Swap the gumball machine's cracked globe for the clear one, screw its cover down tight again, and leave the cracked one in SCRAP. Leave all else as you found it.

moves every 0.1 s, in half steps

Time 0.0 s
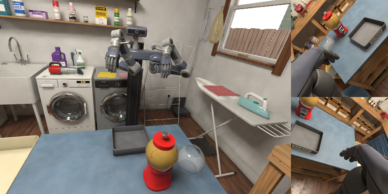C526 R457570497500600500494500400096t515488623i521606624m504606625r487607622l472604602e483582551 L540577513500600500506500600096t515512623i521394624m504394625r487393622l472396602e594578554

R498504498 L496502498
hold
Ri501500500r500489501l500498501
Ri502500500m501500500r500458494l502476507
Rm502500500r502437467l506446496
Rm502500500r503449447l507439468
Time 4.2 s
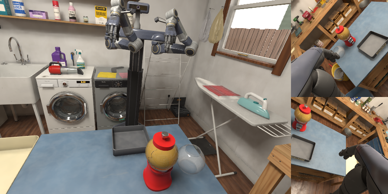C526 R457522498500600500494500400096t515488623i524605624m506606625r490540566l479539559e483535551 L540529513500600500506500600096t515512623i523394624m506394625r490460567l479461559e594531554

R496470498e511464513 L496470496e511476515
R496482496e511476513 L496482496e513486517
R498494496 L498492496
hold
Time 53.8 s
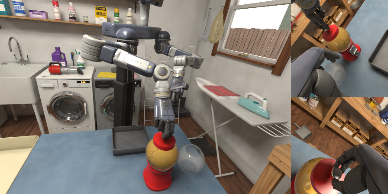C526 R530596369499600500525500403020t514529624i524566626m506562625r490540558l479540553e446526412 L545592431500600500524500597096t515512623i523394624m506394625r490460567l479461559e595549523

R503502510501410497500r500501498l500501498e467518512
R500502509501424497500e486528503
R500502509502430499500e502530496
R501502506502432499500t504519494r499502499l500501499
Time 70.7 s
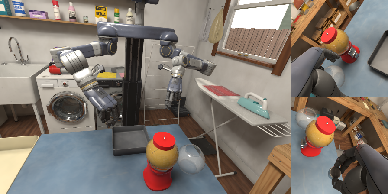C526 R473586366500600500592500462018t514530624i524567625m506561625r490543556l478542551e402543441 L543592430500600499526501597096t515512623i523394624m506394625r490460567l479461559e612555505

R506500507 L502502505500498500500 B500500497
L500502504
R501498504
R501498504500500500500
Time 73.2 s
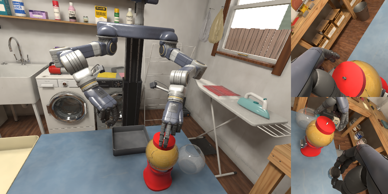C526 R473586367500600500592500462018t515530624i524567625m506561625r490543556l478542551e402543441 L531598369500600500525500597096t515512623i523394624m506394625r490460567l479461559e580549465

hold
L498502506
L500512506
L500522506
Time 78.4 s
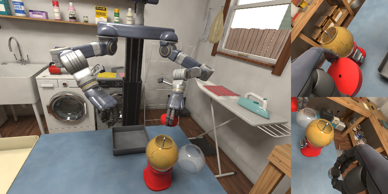C526 R474585367500600500592500462018t515530624i524567625m506561625r490543556l478542551e402543441 L544609412500600500525500597084t515502625i524403625m506403625r489457556l478458551e606562497

L514594554e494548538
L512596553e493546538
L512598549e488544534
L511600540t502478501i498514501m501512500e482542525
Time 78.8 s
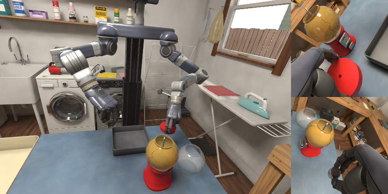C526 R474586367500600500592500462018t515530624i524567625m506561625r490543556l478542551e402543441 L547630422500600500525500597084t515502625i524403625m506403625r489457556l478458551e606573510

L507600528e477538511
L504598518e474534495
L500584511e476526485
L499566508e478520477
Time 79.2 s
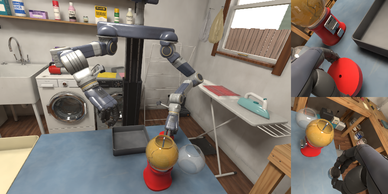C526 R474586367500600500592500462018t515530624i524567625m506561625r490543556l478542551e402543441 L548650426500600500525500597084t517503625i523404625m506404625r489457556l478458551e601582516

L500548506t499477501e484512473
L500536506e488506470
L500524506e491500471
L499514508e494498470
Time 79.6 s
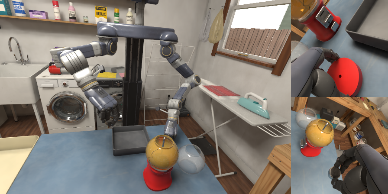C526 R474585367500600500592500462018t515530624i524567625m506561625r490543556l478542551e402543441 L548659426500600500525500597084t516503625i523404625m506403625r489457556l478458551e598586517

L500508506e496494469
hold
hold
hold
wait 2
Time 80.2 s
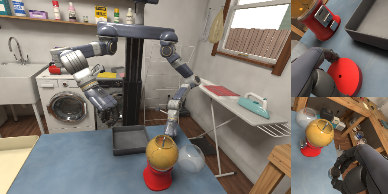C526 R474586367500600500592500462018t515530624i524567625m506561625r490543556l478542551e402543441 L548659426500600500525500597084t516503625i523404625m506403625r489457556l478458551e598586517

L499502508
hold
L499504508
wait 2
Lt500483501i499510501m501508500
Lt500494501i500503501m500503500
Lt500501500i500499500m500499500
Lt500502500i500498500m500498500
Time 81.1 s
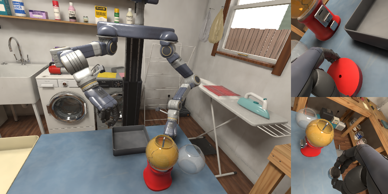C526 R474586367500600500592500462018t515530624i524567625m506561625r490543556l478542551e402543441 L548660426500600500525500597089t515506624i524402625m506402625r489457556l478458551e598586517

Lt500503500i500497500m500497500
Rm499496498 L499504508t500503500i500496500m500496500
Lt500506499i500494500m500492500r500502504l501502504
Li500494499m500494500r500501504l500501503
Lr500502507l501502506
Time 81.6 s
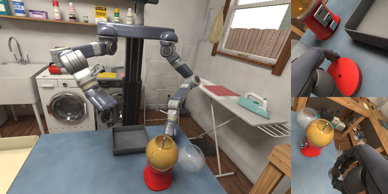C526 R473586367500600500592500462018t514530624i524567625m505560624r490543556l478542551e402543441 L548660426500600500525500597096t515512623i524394624m506394625r490458559l478459554e598586517

Li500499500r500500504
Lr500500504l500501502
Lr500500502l500500502
Lr500500502
Ll501501502
Lr500500501l501500501
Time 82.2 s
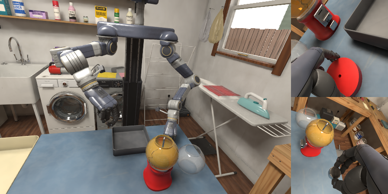C526 R473586367500600500592500462018t514530624i524567625m505560624r490543556l478542551e402543441 L548660426500600500525500597096t515512623i524394624m506394625r490459565l478461559e598586517

Ri498487496m501497499 Lr500501501l501500501
hold
Lr500501501
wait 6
L500500506
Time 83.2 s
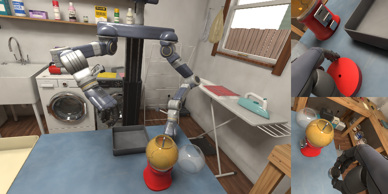C526 R473586367500600500592500462018t514531624i524567625m506561625r490543556l478542551e402543441 L548660426500600500525500597096t515512623i524394624m506394625r490460566l479461559e598586517

L500496506
L500490506
L500480506
L500468506
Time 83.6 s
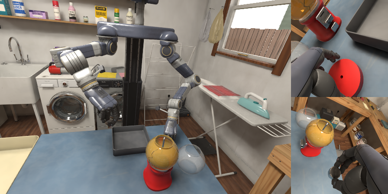C526 R473586367500600500592500462018t514531624i524567625m506561625r490543556l478542551e402543441 L547657426500600500525500597096t515512623i524394624m506394625r490460566l479461559e599585517

L501450504
L499434504
L496418499e523458455
L495408492500500500500e522450444
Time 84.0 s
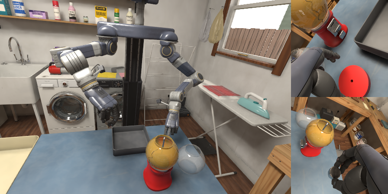C526 R474586367500600500592500462018t514531624i524567625m506561625r490543556l478542551e402543441 L547642425500600500525500597096t515512623i524394624m506394625r490460566l479461559e603579515

L492404482
L489404472
Rt504517495 L486408463
L485410458e496444418
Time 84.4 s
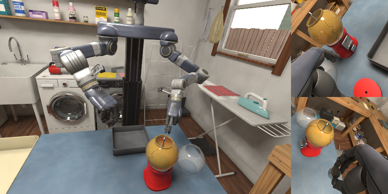C526 R474585367500600500592500462018t514531624i524567625m506561625r490543556l478542551e402543441 L546623420500600500524500597096t515512623i524394624m506394625r490460566l479461559e606570505

L484412456e490442417
L486414452e481446418
L483422443e471450417
L478432432e461454415
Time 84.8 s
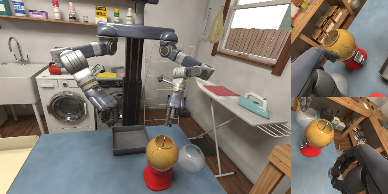C526 R474586367500600500592500462018t515530624i524567625m506560625r490543556l478542551e402543441 L542601407500600500525500597096t515512623i524394624m506394625r490460566l479461559e605557491

L476452421
L473468411
L472482409
L472494409
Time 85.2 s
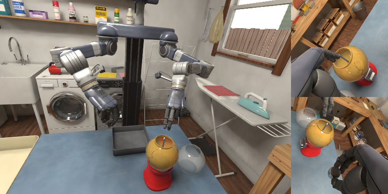C526 R473586366500600500592500462018t515530624i524567625m506560625r490543556l478542551e402543441 L536593387500600501525499597096t515512623i524394624m506394625r490460566l479461559e594550475

L473510411e407492428
L476526421e403496435
L487540453
L498544489
